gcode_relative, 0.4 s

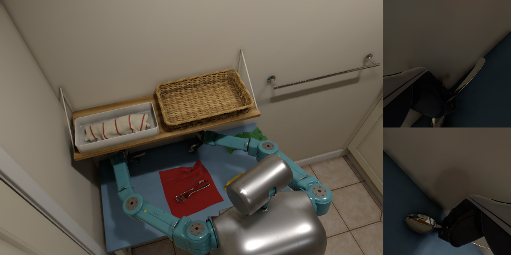R 686 50 30, 5 1 -100, 100 6 5, 0, tips 15 41 123, 21 51 125, 4 49 124. L 705 463 30, 5 -1 -100, -100 5 -5, 0, tips 15 -40 124, 21 -50 126, 4 -48 125. Base. Camera -212 324 1386, 59 -15 -79, -29 -96 -3

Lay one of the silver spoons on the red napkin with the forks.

T1 G91 G1 X-1.8 Y0.1 Z-2.6 A-0.3 B0.7 C0.0 S0.0
T2 G91 G1 X-3.3 Y0.9 Z-3.8 A0.2 B0.9 C0.5 S0.0
